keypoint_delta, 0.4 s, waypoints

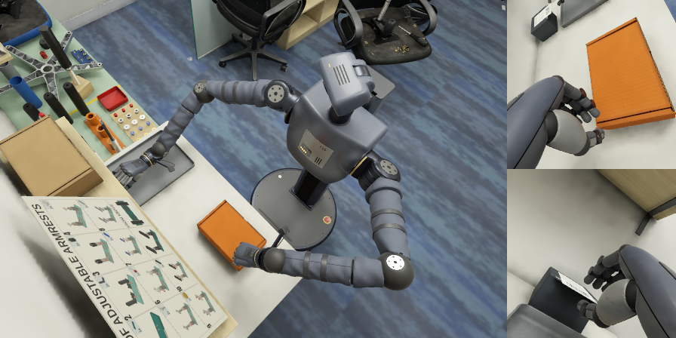R -440 1186 494, -54 53 -66, -34 -85 -40, 25, tips 15 27 124, 21 66 125, 4 67 125, -13 67 122, -27 69 109. L 68 1116 220, 11 99 -5, 88 -12 -45, 16, tips 15 -31 124, 21 -62 125, 4 -62 125, -13 -63 122, -27 -65 109. Base. Camera 2015, 7 89 45, 100 -7 0

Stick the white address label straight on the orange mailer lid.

R475510472500495497504506502t500505499i500498500m501498500r500498500l500498500 L500500500496501502504500498t500500500i500500500m500500500r500500500l500500500 B500500500
